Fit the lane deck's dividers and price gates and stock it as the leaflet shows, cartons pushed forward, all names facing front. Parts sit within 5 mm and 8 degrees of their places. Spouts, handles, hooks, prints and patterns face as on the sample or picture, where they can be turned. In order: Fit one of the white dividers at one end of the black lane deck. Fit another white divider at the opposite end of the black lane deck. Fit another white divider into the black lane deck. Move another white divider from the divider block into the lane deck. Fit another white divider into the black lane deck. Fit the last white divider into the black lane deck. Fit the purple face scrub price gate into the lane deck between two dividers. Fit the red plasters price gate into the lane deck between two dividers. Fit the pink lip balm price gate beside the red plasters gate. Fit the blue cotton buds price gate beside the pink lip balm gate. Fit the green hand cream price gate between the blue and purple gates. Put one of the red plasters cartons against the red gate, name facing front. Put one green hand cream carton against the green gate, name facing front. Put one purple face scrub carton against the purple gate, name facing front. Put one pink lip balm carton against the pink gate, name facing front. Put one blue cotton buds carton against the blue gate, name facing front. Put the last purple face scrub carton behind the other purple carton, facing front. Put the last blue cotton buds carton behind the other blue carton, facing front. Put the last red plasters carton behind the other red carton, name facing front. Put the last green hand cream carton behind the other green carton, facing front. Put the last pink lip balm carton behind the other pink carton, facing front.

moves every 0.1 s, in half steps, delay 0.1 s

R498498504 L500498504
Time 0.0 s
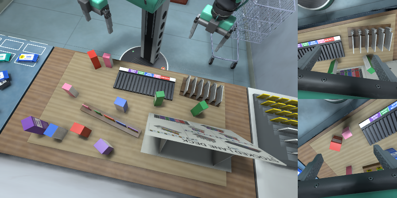C567 R453612375500600500585500447110e381569434 L564609357501600500584499446110e631545420

B501500504
B505501514
R501498503 L499498502 B510501528
B514502542
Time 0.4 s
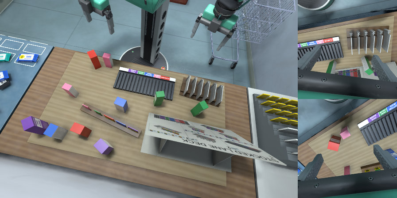C567 R457611372500600500587500450110e383569426 L569609358501600500587499450110e633545424

B518503554
B521504562
B523504569
B524504574
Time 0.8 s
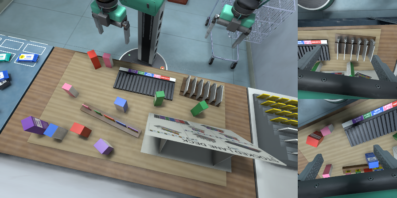C567 R476612356500600500594500467110e393569397 L589609363501600500594499467110e640545440

B524504573
R498498504 B523504570
B522503564
B518503555
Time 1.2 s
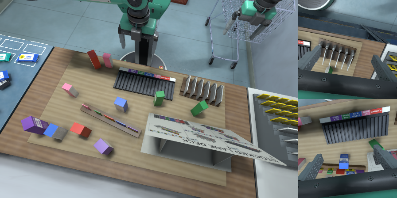C567 R502612343500600500599500488110e411569366 L610609374500600500599500488110e644545460

B515502545
B510502532
B506501518
hold
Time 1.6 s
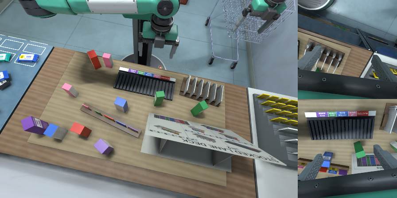C567 R515612340500600500600500498110e423569352 L619609381500600500600500498110e644545471

hold
hold
hold
hold
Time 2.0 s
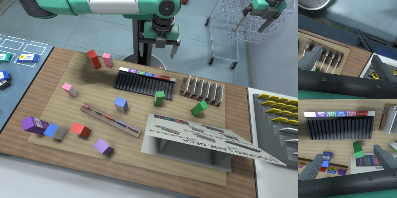C567 R514611340500600500600500498110e423569352 L619609381501600500600499498110e644545470

R488498501500506500500 L493498496500502500477
R472498501500514500500 L479500489500502500460
R438498502500530500500 L453512474500506500469
R405498501500546500500 L432528456500510500468
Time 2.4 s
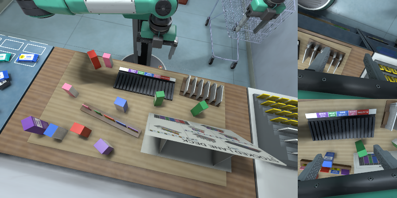C567 R508611340500600500599500486110e416569353 L614610378500600500600500496064e646545464

R386498498500556500500 L423550449498512499500e515498397
R379498499500560500500 L423566449498510499475e506494388
R382498502500560500500 L426572451499510502500e494490385
R385498501500560500500 L430572453499510502500e473470383
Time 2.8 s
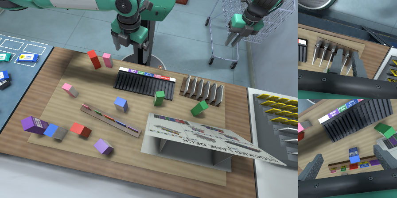C567 R483611339500600500584500445110e393569361 L598624366501600501599499487018e647543441

R380498501500562500500 L428574452497510501500e458464373
R376498501500564500500 L423578449497512501500e449474363
R372498499502564501500 L422582446497512501500
R372498499502564501500e415510573 L423582445497512501500e448516361
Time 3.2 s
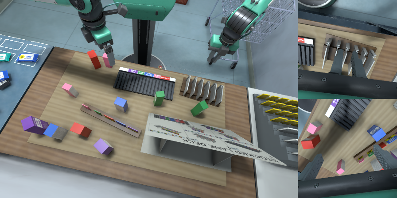C567 R456611338500600500549500413110e372571375 L582641354501600500598499479018e636537412

R372498499500566500500e421512579 L428576447499510502500e464546373
R374498500499566502500e428516578 L436570454499510502500e473562390
R377498502499564502500e439520574 L454548467497508501500e480550425
R376498501499564502500e446520574 L473528482e484528456
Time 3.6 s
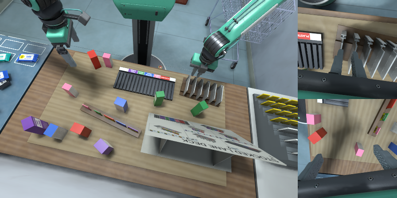C567 R429611337500600500500500400110e355574393 L568656344501600501596499471018e629547389

R385498501500558500500e457518566 L488510492
R404496503500550500500
R433498499501536503500 L502498501
R464498500501520503500
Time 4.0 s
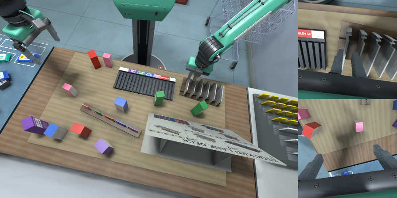C567 R407611337500600500463500407110e348578406 L566658343501600499596499471018e628548387

R489498499
R499498502
R501498503500500500500
hold
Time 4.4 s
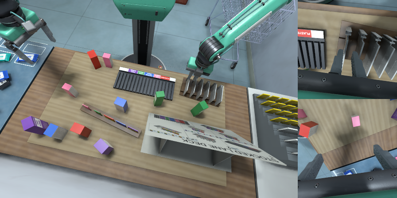C567 R405611337500600500460500408110e347578406 L566658343501600500596499471018e628548388

hold
hold
R504498502 L501498503
R504496505 L503498504
hold
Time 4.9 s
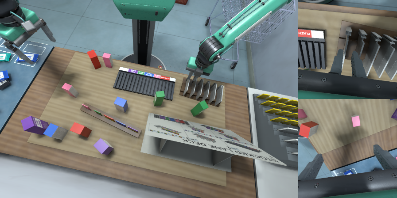C567 R406611337500600500460500408110e347578406 L566658343501600500596499471018e629548388

hold
L501498503
hold
L499502502500502500500
L494514499
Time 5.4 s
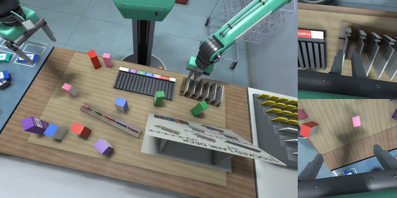C567 R406611337500600500460500408110e347578406 L567658343501600500596499471018e629548388

L490526497500504500500
L494536499
L497538501
L501532503
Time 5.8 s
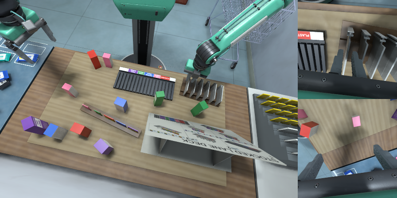C567 R406611337500600500460500408110e347578406 L565664343501600500595499469018e626551382

L503522504
L501510503
hold
hold
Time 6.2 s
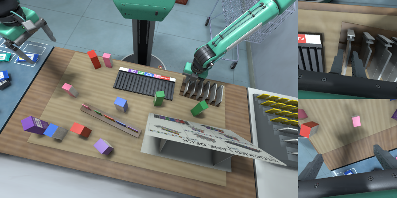C567 R406611337500600500460500408110e347578406 L565668343501600500595499469018e625552381

L502498501500500500482
hold
hold
hold
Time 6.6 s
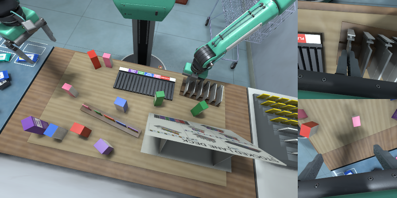C567 R406611337500600500460500408110e347578406 L565668343501600500595499469003e625552381

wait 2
L501486503
L501474503
L498466504
L491466504
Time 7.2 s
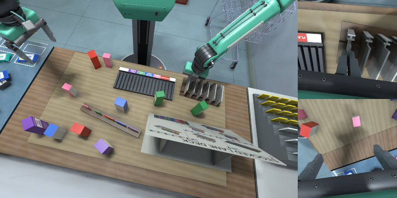C567 R406611337500600500460500408110e347578406 L565665343501600500595499469003e626550383

L466476505500498500500e491506486
L436490507e472514463
L406500508500496500500e451522441
L387500509500496500500e434522432
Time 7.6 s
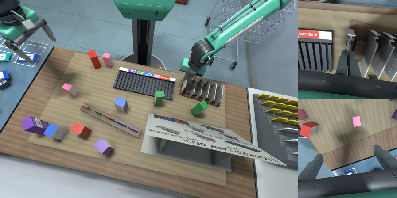C567 R406611337500600500460500408110e347578406 L555661344501600500595499470003e620552376

L379498512500496500500e443550428
L397496512500496500500e469582437
L447498507e495564466
L487498503
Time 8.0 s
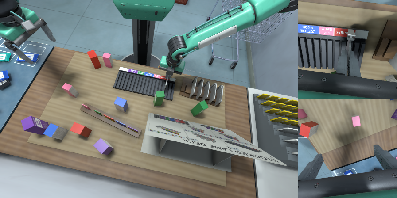C567 R405611337500600500460500408110e347578406 L531661346502600500596498473003e612564364

hold
L503498504499500502500
hold
hold
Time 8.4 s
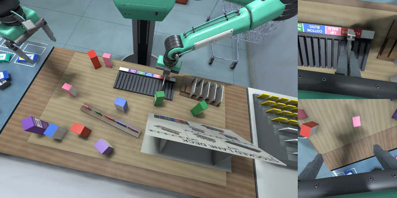C567 R406611337500600500460500408110e347578406 L531661346501600500596499473003e612564364

R502504501 L502498501
R502512501e502514496 Le501508503
R503522504e502526496 Le504516506
R503528504e502532496 Le506520510
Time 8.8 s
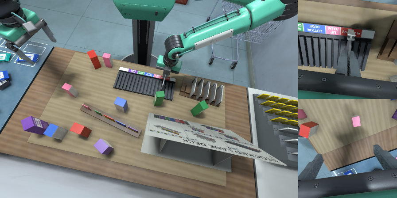C567 R406613337500600500460500408110e347581406 L531661346501600500596499473003e613566365

R502528501e502532496 Le505518512
R502528501e502532496 Le504518509
R501526503e502528496 Le504518506
R501518503e501522498 Le503514504
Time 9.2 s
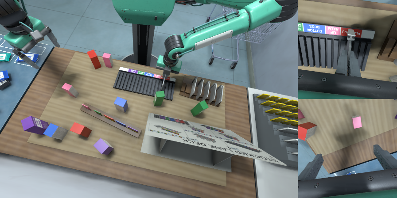C567 R406620337500600500460500408110e347588406 L531661346501600500596499473003e614569368

R503508504 L502500501
hold
hold
hold
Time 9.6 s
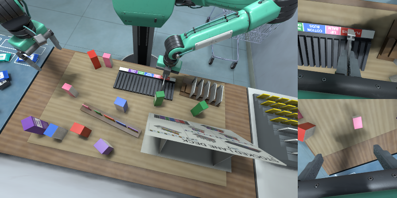C567 R406622337500600500460500408110e347589406 L531661346501600500596499473003e614570368

hold
L509498496500498500500
L519498485500494500500
L533500472500492500500
R502498501 L541502465500490500500
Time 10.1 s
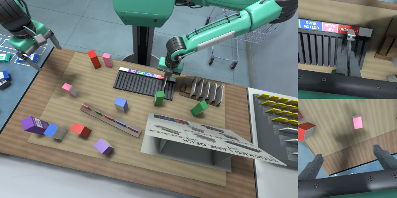C567 R406622337500600500460500408110e347589406 L534661342501600500597499476003e617571369

L533508472498492499500
L519512485498496499500
L507508495
hold
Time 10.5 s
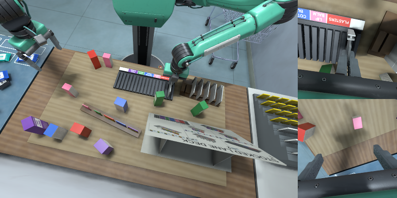C567 R406622337500600500460500408110e347589406 L539663337501600500598499480003e619572370

hold
L498506504
L494512504
L496516503
L499516502
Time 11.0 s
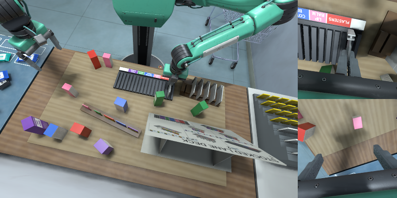C567 R406622337500600500460500408110e347589406 L538665338501600500598499480003e618573369

L501516503e501518494
L501518503499500502500e501518494
L501520503e503516495
L501520503e496512494
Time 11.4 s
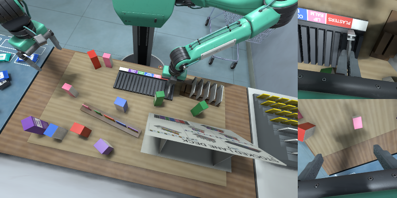C567 R406622337500600500460500408110e347589406 L538668338501600500598499480003e618575368

L501522503
hold
hold
hold
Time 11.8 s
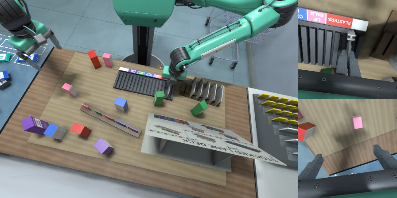C567 R406622337500600500460500408110e347590406 L538668338501600500598499480003e618575368

L503510504
L503502504499500502516
L501500503
hold
hold
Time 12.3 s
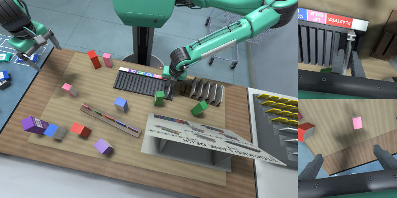C567 R406622337500600500460500408110e347590406 L538668337501600500598499480019e618575369

L503496504
L501498503500500500500
L502498501
hold
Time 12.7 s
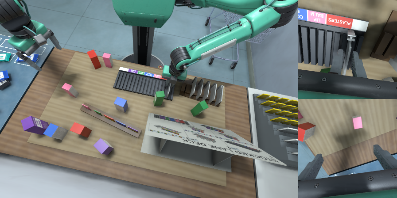C567 R406622337500600500460500408110e347590406 L538668338501600500598499480019e618574369

hold
L501486503
L501468503
L503440504
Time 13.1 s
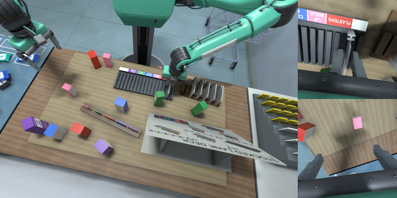C567 R406622337500600500460500408110e347590406 L538666338501600500598499480019e618573370

L507418504e517474524
L530426507
L561450509
L596474511e564492569
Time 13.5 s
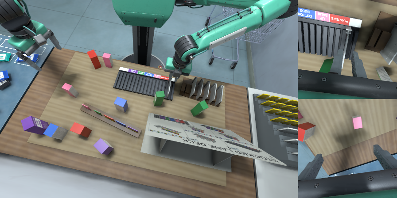C567 R405622337500600500460500408110e347589406 L542651338501600499598499480019e626568378

L619492514e574502583
L620498517e575522581
L605500514e566532572
L568500508e538524544
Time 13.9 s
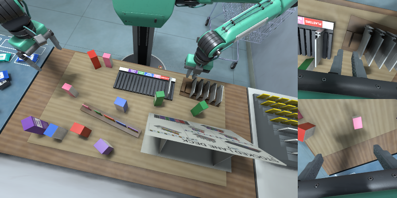C567 R406622337500600500460500408110e347589406 L566649341500600499598500480019e642572396

L536500505e517514520
L513500502e503504504
Le499500497
hold
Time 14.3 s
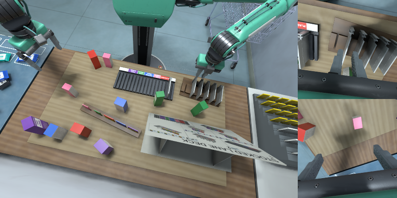C567 R406622337500600500460500408110e347589406 L574649341500600500598499480019e645574400

hold
hold
L501498503
L505496503499498497500
L510494503
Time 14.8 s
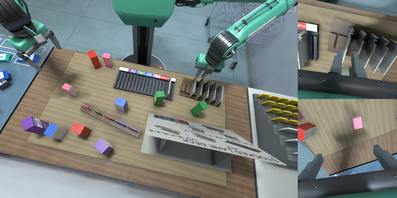C567 R406622337500600500460500408110e347589406 L574649342501600500598499480019e645574400

L514492503498498499500
L521492504498496499500e504494513
L526492507499494497500e504488518
L529490508499494497500e507492522
